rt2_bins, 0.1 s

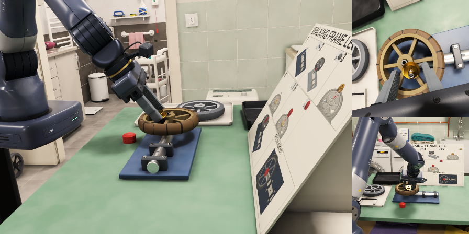R 559 -106 939, 46 30 -83, 29 -94 -18, 44. Base. Camera 869 -825 1170, -33 89 -30, 94 32 -7

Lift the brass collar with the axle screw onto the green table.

0 127 128 128 128 128 128 246 128 128 128
